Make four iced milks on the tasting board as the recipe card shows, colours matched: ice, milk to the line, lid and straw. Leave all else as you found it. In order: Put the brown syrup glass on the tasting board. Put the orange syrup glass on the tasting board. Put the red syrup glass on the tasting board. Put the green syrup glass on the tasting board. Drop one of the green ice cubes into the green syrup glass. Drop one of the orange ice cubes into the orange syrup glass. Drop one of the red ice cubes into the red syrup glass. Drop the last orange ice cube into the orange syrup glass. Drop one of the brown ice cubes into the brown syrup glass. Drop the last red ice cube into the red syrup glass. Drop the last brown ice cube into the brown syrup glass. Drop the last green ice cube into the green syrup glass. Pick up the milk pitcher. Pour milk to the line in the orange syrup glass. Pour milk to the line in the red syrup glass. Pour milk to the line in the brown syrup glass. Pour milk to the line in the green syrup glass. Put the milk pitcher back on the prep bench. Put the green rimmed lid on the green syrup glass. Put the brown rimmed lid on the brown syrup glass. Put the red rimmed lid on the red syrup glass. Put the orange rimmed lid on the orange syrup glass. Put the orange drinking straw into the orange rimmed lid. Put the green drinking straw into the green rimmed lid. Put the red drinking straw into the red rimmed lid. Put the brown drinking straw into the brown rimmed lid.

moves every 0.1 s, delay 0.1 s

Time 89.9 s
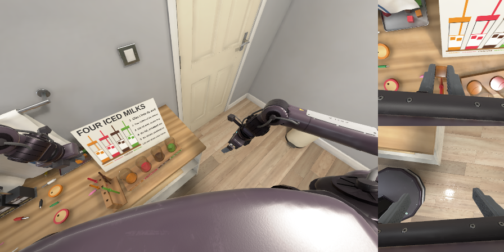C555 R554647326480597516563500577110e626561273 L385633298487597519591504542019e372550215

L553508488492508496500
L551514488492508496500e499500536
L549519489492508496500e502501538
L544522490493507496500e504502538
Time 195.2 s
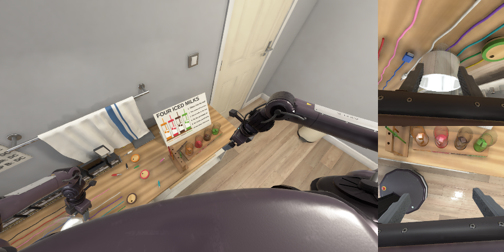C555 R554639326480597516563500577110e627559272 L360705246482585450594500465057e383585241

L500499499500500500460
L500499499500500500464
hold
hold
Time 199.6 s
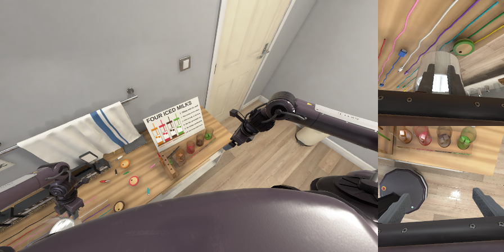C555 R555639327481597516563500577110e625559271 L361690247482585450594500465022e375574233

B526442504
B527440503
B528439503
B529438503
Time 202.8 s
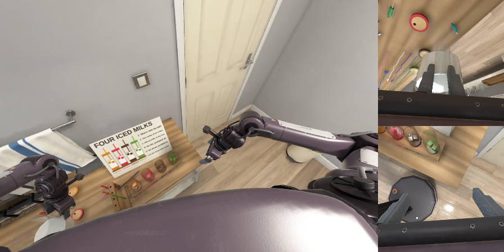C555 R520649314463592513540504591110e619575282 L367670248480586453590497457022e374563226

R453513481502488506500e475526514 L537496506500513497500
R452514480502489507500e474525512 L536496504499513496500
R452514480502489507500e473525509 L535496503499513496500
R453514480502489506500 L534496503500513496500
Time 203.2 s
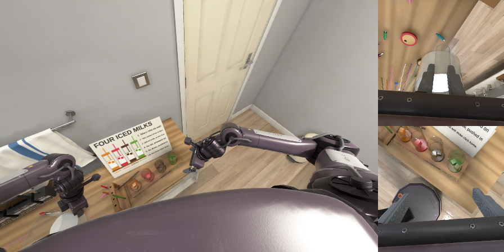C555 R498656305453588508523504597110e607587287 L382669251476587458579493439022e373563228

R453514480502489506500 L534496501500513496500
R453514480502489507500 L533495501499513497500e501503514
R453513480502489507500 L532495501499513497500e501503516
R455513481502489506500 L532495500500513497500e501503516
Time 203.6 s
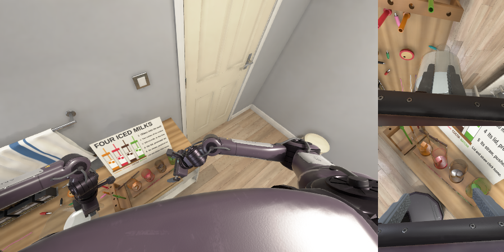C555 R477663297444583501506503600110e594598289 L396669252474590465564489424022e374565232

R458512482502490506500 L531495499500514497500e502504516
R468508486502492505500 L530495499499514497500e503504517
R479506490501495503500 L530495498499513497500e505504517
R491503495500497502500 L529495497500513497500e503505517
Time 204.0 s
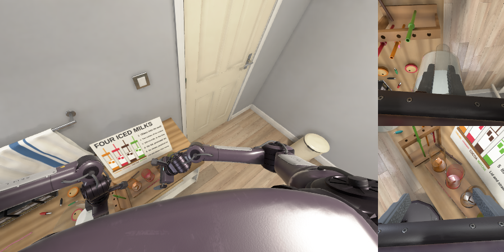C555 R460668289438579495491500600110e580605290 L409668252473592471546486412022e376567238

R499500498 L528495497500513497500e504505518
L527494497500513497500e505502521
L526494497500513497500e506500524
L524495497500513498500e508500523
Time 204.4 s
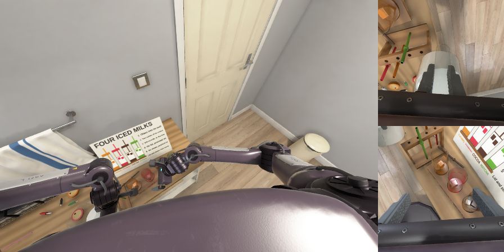C555 R458668289437578493490500599110e578605290 L421666251474594478526485405022e377568245

L523495496500513498500e509499524
L522495495500514497500e509499526
L522494495500514497500e510499526
L521494496501513497500e511497526
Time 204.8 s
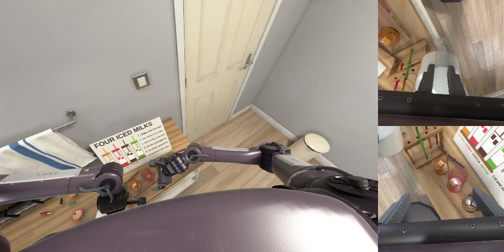C555 R458668289437578493490500599110e578605290 L431665250476596484505485401022e381567255

L519494496501513498500e512495524
L517495495501514498500e511500520
L517495495501514497500e508502516
L516495495500513497500e507504512
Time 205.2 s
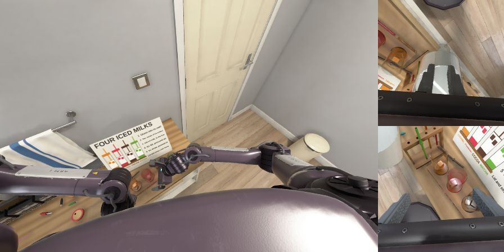C555 R458669289437578493490500599110e577605290 L438664248480598491483488402022e386567263

L515495496500513498500e507502510
L514495497501513498500e506502508
L513496497501513497500e504502507
L512496497501513497500e502501506
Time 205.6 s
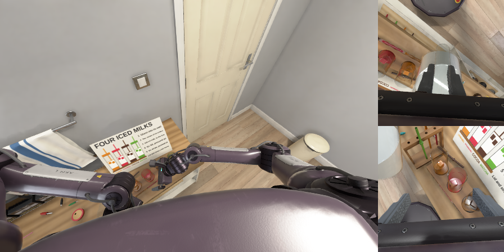C555 R458669289437578493490500599110e577606290 L445663247485599496463490408022e388569266

L511496497501513497500e501501504
L510496497501514497500e497502497
L508496498502513498500e494500493
L506497499501513497500e491498491
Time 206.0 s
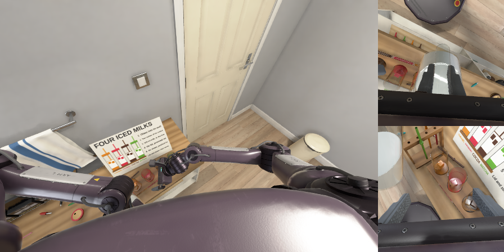C555 R458669289437578494490500599110e577606290 L449662246491600499444494418022e388570266

L504500498500513497500e486498482
L501503498499512497500e482498472
L497505498498511497500
L494508498498511498500e483495466
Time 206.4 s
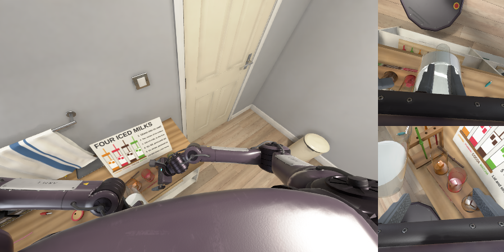C555 R458669289437578493490500599110e577606290 L450663246498600499428498430022e382569257

L492509499498510498500e485497468
L489511499496509498500e488496473
L488512500495509497500e491496478
L487512500495509497500e493496484
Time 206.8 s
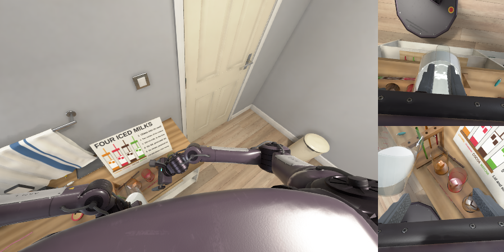C555 R458669289437578493490500599110e577606291 L446669246503600493418498442022e377567243

L487513500496509498500e496496492
L487513501496509498500e497496498
L487512500495509498500e498498500
L489509501497507499500e499499501
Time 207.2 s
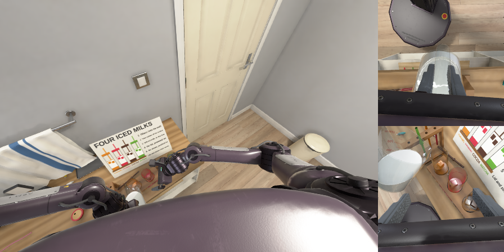C555 R458668289437578493490500599110e578605291 L440675246507598484411499455022e375565239

L492506501498505499500e500499502
L496502501e500499501
Le500499500
L501498499
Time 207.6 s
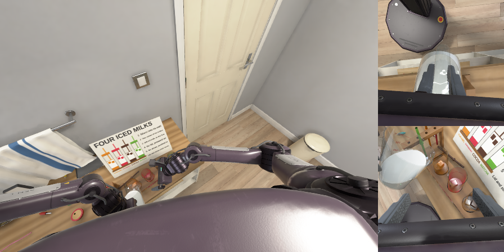C555 R458668289437578493490500599110e578606290 L437678247508598480408499461022e375565239

L501498499501501500500
hold
hold
hold
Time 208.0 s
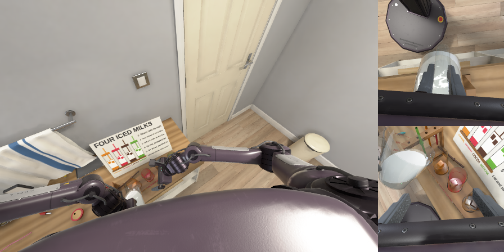C555 R458668289437578493490500599110e578606291 L437678246508598480408500461022e375565239

hold
R502500499 L502498500
R503500499
L501498500
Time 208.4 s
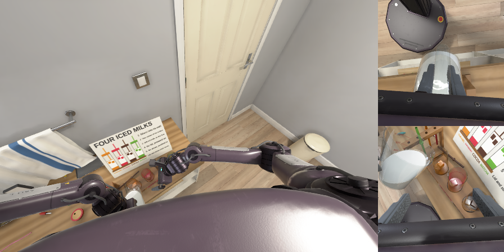C555 R458668289437578493490500599110e578606291 L437678247508598480408500461022e375565239

L501498500501500500500
hold
hold
hold
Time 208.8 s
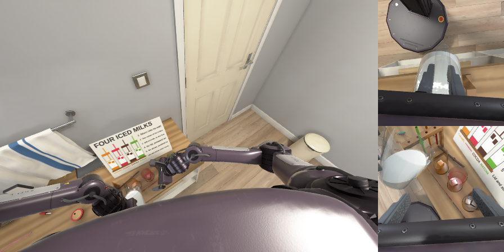C555 R458668289437578493490500599110e578605290 L437678247508598480408500461022e375565239

hold
hold
hold
hold
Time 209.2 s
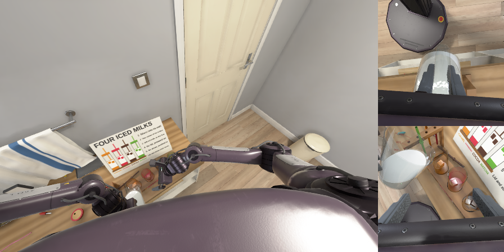C555 R458668289437578493490500599110e578605290 L437678247508598480408500461022e375565239

hold
L501497500
L500496501500500500500
L500495502499500500500
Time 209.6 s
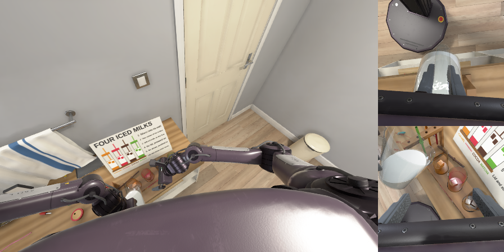C555 R458668289437578493490500599110e578605290 L437678247509598480408500461022e375565239

L500495502498500499500
L500494502497500499500
L500493503497500499500
L500493502497500499500
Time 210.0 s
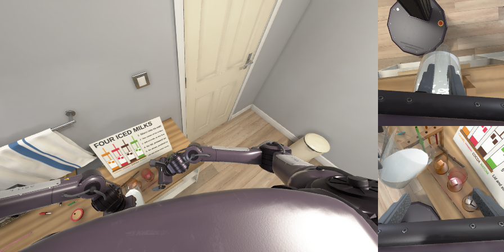C555 R458668289437578493490500599110e578605290 L437676248510596475408500461022e375565240

L500494501498500499500
L500494501498500499500
L501494501498500499500
L501495501499500500500
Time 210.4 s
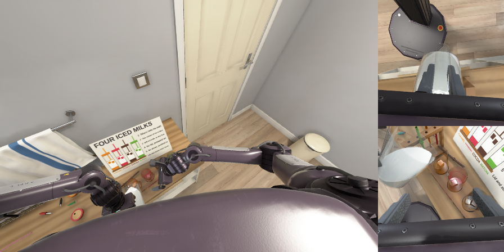C555 R458668289437578493490500599110e578605290 L436674249513595470408500461022e375564241

L501496500499500500500
L501497500499500500500
L501497500499500500500
L501496500
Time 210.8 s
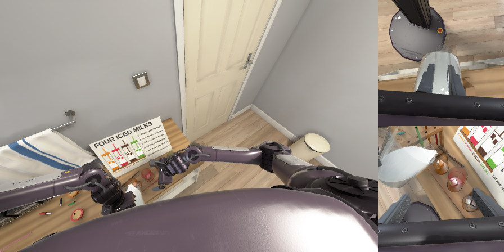C555 R458668289437578493490500599110e578605290 L436674249513594468408500461022e376564242

L500496501500500500500
hold
L501497500500500500500
L501497500499500500500
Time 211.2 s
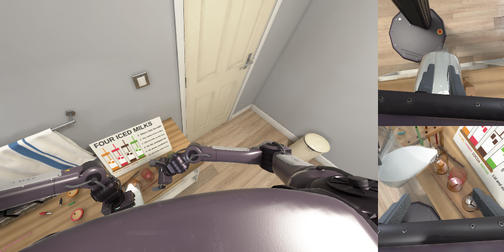C555 R458668289437578493490500599110e578605290 L436673249514593467408500461022e376564242

L501497500
L501497500500500500500
L501496500
L501496500500500500500
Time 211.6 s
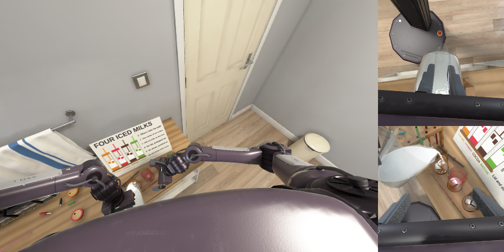C555 R458668289437578493490500599110e578605290 L436673249515593465408500461022e376564243

hold
L501497500500500500500
hold
L501497500500500500500
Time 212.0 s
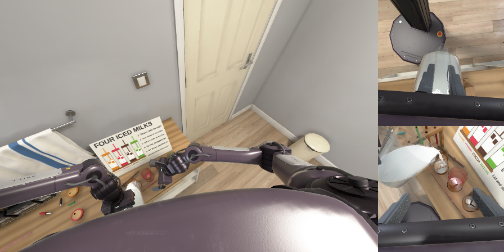C555 R458668289437578493490500599110e578605290 L436672250515592464408500461022e376564243

hold
L501497500500500500500
hold
L501497500
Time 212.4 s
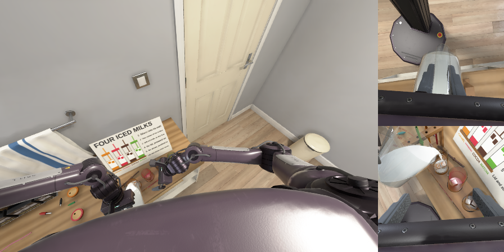C555 R458668289437578493490500599110e578605290 L436672250515592463408500461022e376564243

hold
hold
hold
L501498499500500500500
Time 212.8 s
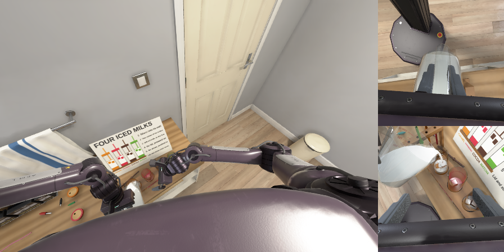C555 R458668289437578493490500599110e578605290 L436672250515592463408500461022e376564243

hold
hold
L501497500
hold
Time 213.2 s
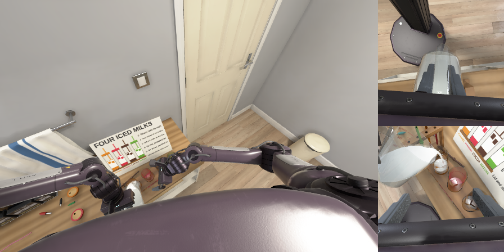C555 R458668289437578493490500599110e578605290 L436672250516592463408500461022e376564243

hold
hold
hold
hold
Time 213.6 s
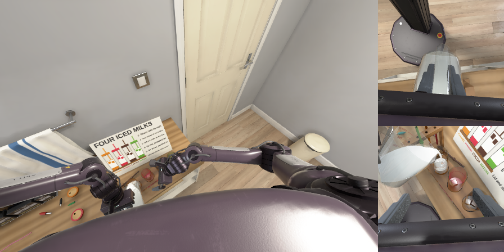C555 R458668289437578493490500599110e578605290 L436672250516592463408500461022e376564243

hold
L501497500500500500500
hold
L501496500499500500500
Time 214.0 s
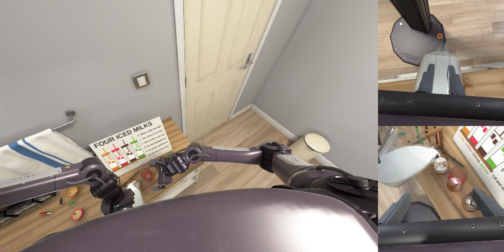C555 R458668289437578493490500599110e578605290 L436672250516591463408500461022e376564243

L501496500
hold
hold
hold
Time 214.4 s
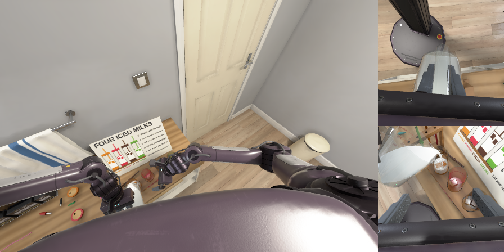C555 R458668289437578493490500599110e578605290 L436671250516591461408500461022e376563244

hold
hold
hold
hold
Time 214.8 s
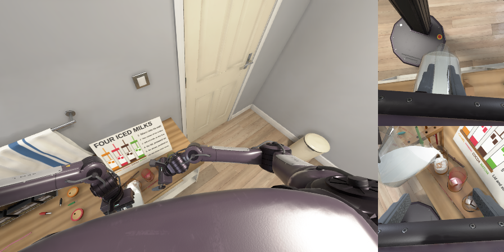C555 R458668289437578493490500599110e578605290 L436671250516591461408500461022e376563244

hold
hold
hold
hold
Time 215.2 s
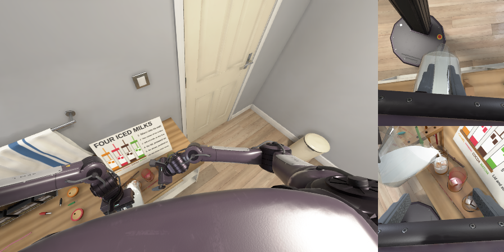C555 R458668289437578493490500599110e578605290 L436671250516591461408500461022e376563244

hold
hold
L501498500500500500500
hold
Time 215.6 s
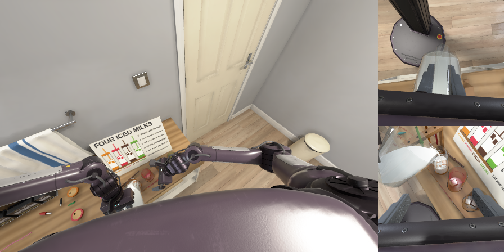C555 R458668289437578493490500599110e578605290 L436671250516591461408500461022e376563244

hold
L501497500
hold
hold
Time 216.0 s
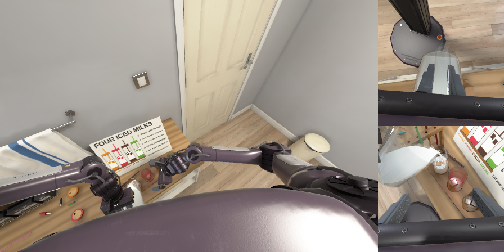C555 R458668289437578493490500599110e578605290 L436671250516591461408500461022e376563244

hold
L501498499500500500500
hold
hold
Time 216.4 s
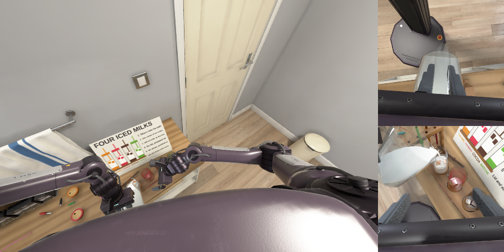C555 R458668289437578493490500599110e578605290 L436671250517590461408500461022e376563244

hold
hold
hold
hold
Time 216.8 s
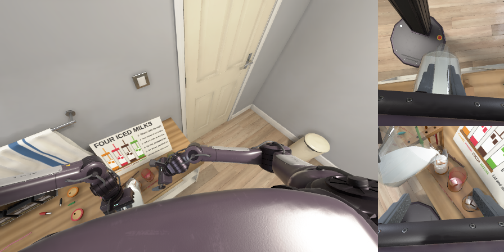C555 R458668289437578493490500599110e578605290 L436671250517590461408500461022e376563244

hold
hold
hold
hold
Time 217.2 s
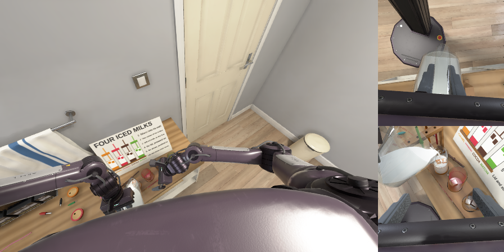C555 R458668289437578493490500599110e578605290 L436671250517590461408500461022e376563244

hold
L501499500501500501500
L501500499502500501500
L502502497504500501500
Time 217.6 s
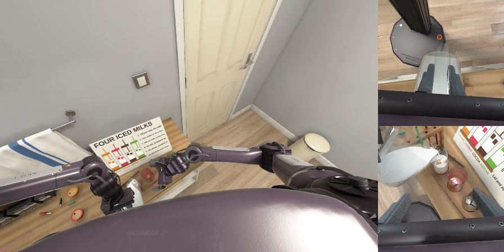C555 R458668289437578493490500599110e578605290 L436671250516591461408500461022e376564244

L502503497504500502500
L502503497504500502500
L502502497504500502500
L502502498504500502500
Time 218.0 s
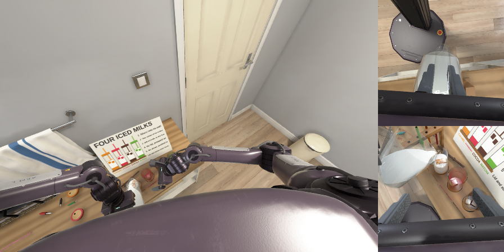C555 R458668289437578493490500599110e578605290 L436673249514593467408500461022e376564243

L502502499504500501500
L501500498503500501500
L501499498
hold
